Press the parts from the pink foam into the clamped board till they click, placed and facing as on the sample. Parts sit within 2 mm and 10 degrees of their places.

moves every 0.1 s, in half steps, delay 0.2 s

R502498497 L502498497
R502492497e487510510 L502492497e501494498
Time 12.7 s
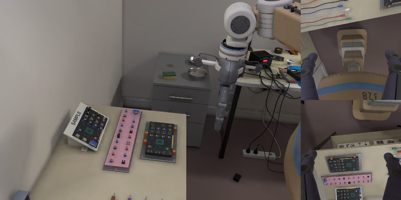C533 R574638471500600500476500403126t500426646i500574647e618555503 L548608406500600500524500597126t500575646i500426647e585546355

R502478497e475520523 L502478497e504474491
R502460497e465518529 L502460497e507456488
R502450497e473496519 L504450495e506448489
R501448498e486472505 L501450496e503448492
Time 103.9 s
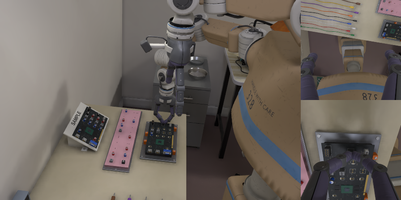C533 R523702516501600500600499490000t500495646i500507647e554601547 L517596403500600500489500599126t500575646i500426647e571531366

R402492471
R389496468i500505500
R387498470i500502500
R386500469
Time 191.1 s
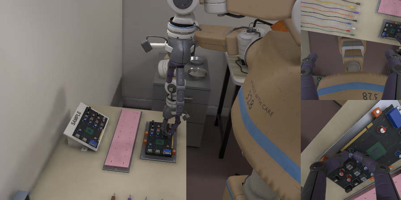C533 R529701495500600500422500437006t500489646i500511646e545607539 L517596403500600500489500599126t500575646i500426647e572531365

hold
R503498500t500508496i500488495
R502500501t500509496i500487495
R503502500
R503504500
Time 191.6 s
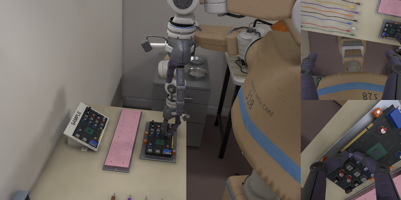C533 R529702495500600499422500437005t500489646i500511646e545607539 L517596403500600500489500599126t500575646i500426647e572531365

hold
R501500498
hold
hold
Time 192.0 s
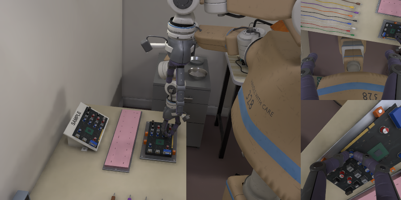C533 R529703495500600500422500437005t500490646i500511646e545608539 L517596403500600500489500599126t500575646i500426647e572531365

R503500500t500511495i500483492
R503502500t500519490i500472484
R501506498t500526485i500463475
R501510498
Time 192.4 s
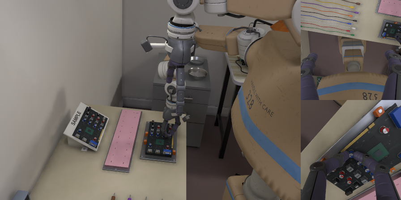C533 R529703495500600499422500437005t500490646i500511646e545608539 L517596403500600500489500599126t500575646i500426647e572531365

hold
R504508498i500464477
hold
hold
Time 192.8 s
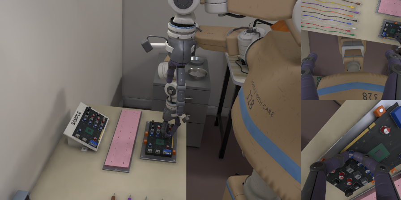C533 R529704495500600500422500437003t500491645i500510645e545608539 L517596403500600500489500599126t500575646i500426647e572531365

R504500498t500513494i500480491
R504494498t500499500i500499500
R503478500t500498500i500502500
R501458498502498501500t500500499i500500499
R498440496502490501500t500499499i500501499
R494434495500478500500t500489501i500510501e492458501
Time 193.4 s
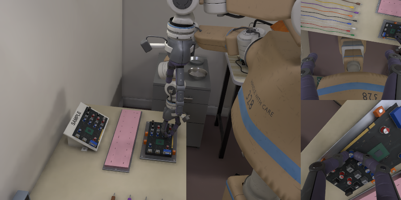C533 R529703495500600499422500437006t500489645i500512646e545608539 L517596403500600500489500599126t500575646i500426647e572531365

R488430496500464500500t500476501i500523501e487444498
R482430497501452498500t500473501i500526501e483440492
R481436496501446498500i500520500e484444491
R479442494501444498500t500491500e487444490
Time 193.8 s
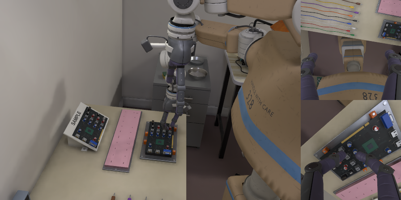C533 R528690495499600500433499426026t500478646i500521646e544599540 L517596403500600500489500599126t500575646i500426647e572531365

R479450494500442500500e490446487
R479456494500446500500e491450486
R485464496500458500500t500499500e496466492
R490474497500470500500
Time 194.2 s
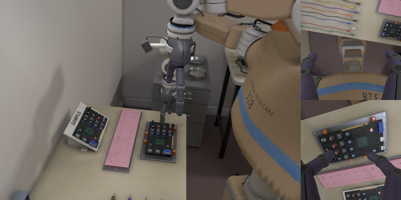C533 R523678494500600500467500406064t500459646i500540646e542588538 L517596403500600500489500599126t500575646i500426647e572531365

R497486498500484500500
R500494497
hold
hold
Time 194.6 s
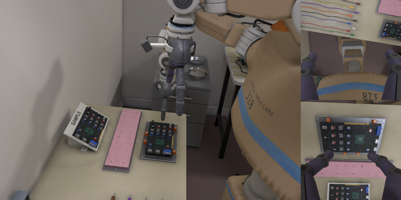C533 R520673494500600500490500401065t500459646i500540646e542583538 L517596403500600500489500599126t500575646i500426647e572531365

hold
hold
hold
hold
